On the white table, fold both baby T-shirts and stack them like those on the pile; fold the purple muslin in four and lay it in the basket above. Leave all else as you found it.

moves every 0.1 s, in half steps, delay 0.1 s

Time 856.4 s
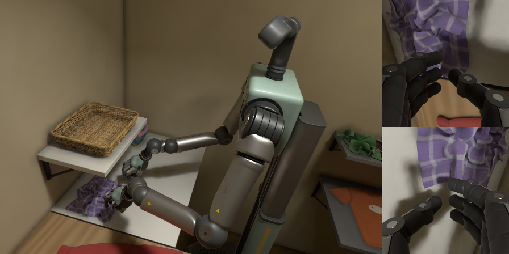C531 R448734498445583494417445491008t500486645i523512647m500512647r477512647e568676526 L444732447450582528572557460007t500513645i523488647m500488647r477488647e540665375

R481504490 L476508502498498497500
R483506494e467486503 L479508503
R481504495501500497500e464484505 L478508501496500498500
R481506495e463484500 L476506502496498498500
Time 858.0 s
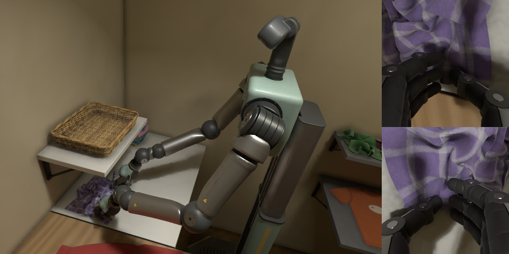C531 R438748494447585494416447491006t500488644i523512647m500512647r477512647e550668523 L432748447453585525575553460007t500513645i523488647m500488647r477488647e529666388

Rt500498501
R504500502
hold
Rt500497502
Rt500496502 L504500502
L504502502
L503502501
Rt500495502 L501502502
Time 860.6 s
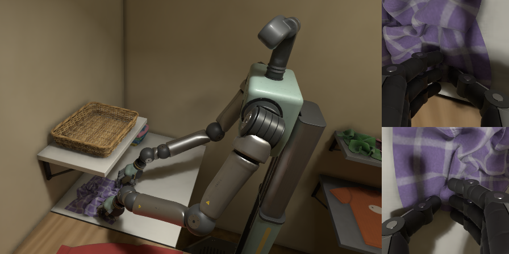C531 R444747496447585496415447494008t500486645i523512647m500512647r477512647e558672526 L437749447453585524576553462006t500512644i523488647m500488647r477488647e533667387

R541502515501504497500 L533502497
R541502515501506497500t500495502 L534504499499498498500
R541502515499506498500 L534504499499496498500
R541502515500506500500 L534502499t500507503
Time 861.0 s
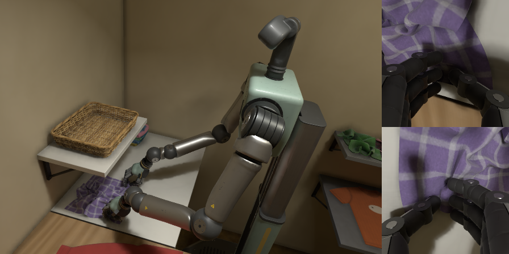C531 R452747499448585498415448497009t500485645i523512647m500512647r477512647e566676529 L444749447453585523577552463007t500513644i523488647m500488647r477488647e538668384

R542504517502506499500t500496502 L533502497500496500500
R541504515501504497500 L534502499
R541502515501504497500 L534504499499498498500
R541502515500506500500t500496501 L534504499499496498500
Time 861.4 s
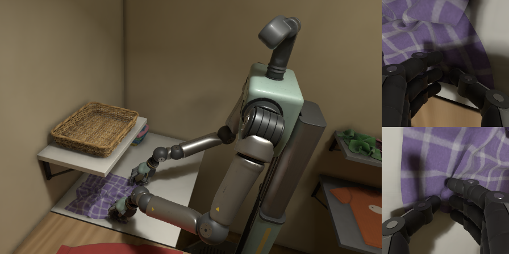C531 R460747502448586500414448500009t500486645i523512647m500512647r477512647e574678531 L450749446453585522578552465008t500514645i523488647m500488647r477488647e542669381

R541502515500506500500 L534504499499496498500
R541502515501506497500t500497501 L534502499
R540502514 L533502497497498499500
R541502515500504500500 L533504497499496498500
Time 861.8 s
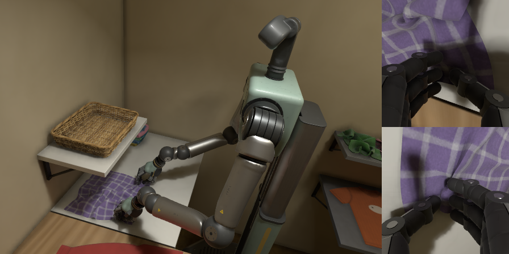C531 R468747505449586502414449504009t500485645i523512647m500512647r477512647e582680534 L457749446453586520579551467008t500514645i523488647m500488647r477488647e547669378

R543502514500506500500t500497501 L534504499499496498500
R541502515501506497500 L536502498
R540502514501506497500 L534502499500498500500
R540502514500506500500 L531504498500496500500t500506501
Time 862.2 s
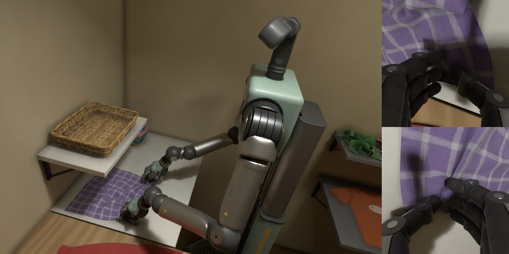C531 R476747508450586504414450507008t500486645i523512647m500512647r477512647e589681537 L463748446453586519580550468008t500514645i523488647m500488647r477488647e551669376

R541502515500506500500t500497501 L534504499499496498500
R540502514 L533502497499496498500
R529502511501502497500 L522500499
L512502500
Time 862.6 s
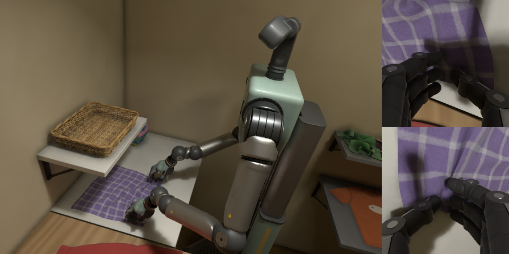C531 R484747511450586506414450510008t500486645i523512647m500512647r477512647e596681540 L469748445453587517581550470009t500515645i523488647m500488647r477488647e555669374

Lt500504502
Rt500497501
R503500501
R510500506500502500500 L506502503
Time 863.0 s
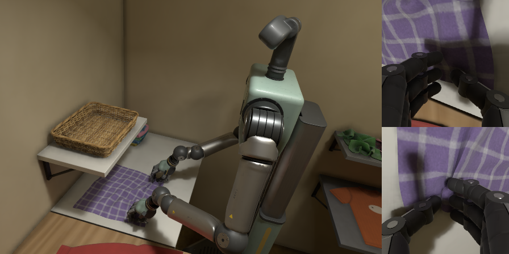C531 R486747512451587506414451510008t500486645i523512647m500512647r477512647e596681541 L471748445453587517582550471009t500515645i523488647m500488647r477488647e555669373

R519500512 L514502508
R524500518500502500500 L519502510500498500500t500504501
R524502521500504500500 L520500511
R524502518 L520500511500498500500t500504501
